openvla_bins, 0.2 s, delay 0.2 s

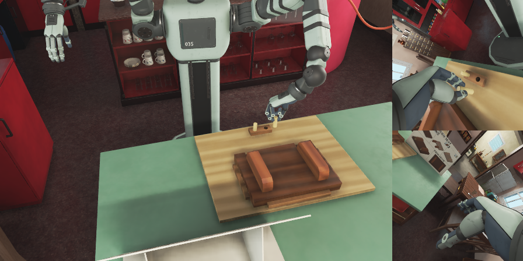R -432 -261 1007, 5 75 66, 2 66 -75, 81, tips 13 -10 103, 18 89 104, 3 90 105, -11 90 102. L 287 -45 1095, 3 82 58, 98 8 -17, 6, tips 13 -30 104, 20 -48 105, 6 -50 105, -8 -34 49. Base. Camera 798, -5 -75 -65

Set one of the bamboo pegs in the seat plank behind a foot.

128 128 128 128 128 128 255 128 128 128 128 128 128 128 128 128 128 128 128 147 144 110 127 129 128 0 128 128 128 128 128 128 128 128 128 128 128 128 128 128 128
